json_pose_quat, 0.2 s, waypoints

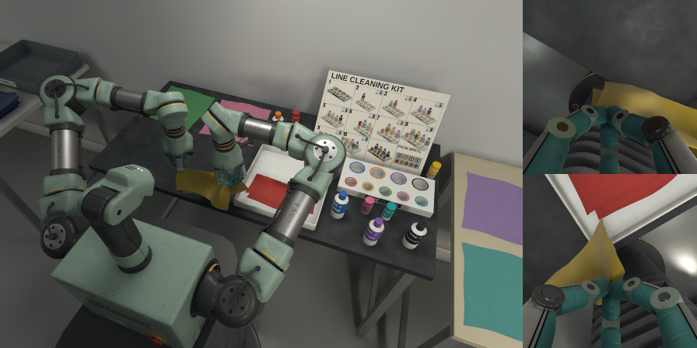R 402 -36 154, 0 -7 -100, -87 -49 3, 0, tips 0 -9 145, 5 4 143, -6 5 143. L 404 142 154, 1 8 -100, 86 -50 -3, 1, tips 0 3 147, 5 -6 148, -12 -8 146. Base. Camera -173 -342 946, 61 22 -76, 35 -94 0
{"right": {"position": [0.402, -0.036, 0.154], "rotation": [0.030, 0.863, -0.504, 0.020], "gripper": 0.000, "thumb": [0.000, -0.009, 0.145], "index": [0.005, 0.004, 0.143], "middle": [-0.006, 0.005, 0.143]}, "left": {"position": [0.404, 0.142, 0.154], "rotation": [0.031, -0.866, -0.499, -0.022], "gripper": 0.001, "thumb": [0.000, 0.003, 0.147], "index": [0.005, -0.006, 0.148], "middle": [-0.012, -0.008, 0.146]}, "base": [0.000, 0.000, 0.000]}

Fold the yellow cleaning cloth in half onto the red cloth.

{"right": {"position": [0.380, -0.074, 0.154], "rotation": [0.032, 0.863, -0.504, 0.018], "thumb": [0.000, 0.002, 0.139], "index": [-0.007, -0.004, 0.135], "middle": [0.005, -0.003, 0.135]}, "left": {"position": [0.383, 0.104, 0.153], "rotation": [0.032, -0.866, -0.498, -0.019], "gripper": 0.010, "thumb": [0.000, -0.014, 0.137], "index": [-0.017, 0.010, 0.131], "middle": [0.005, 0.003, 0.135]}}
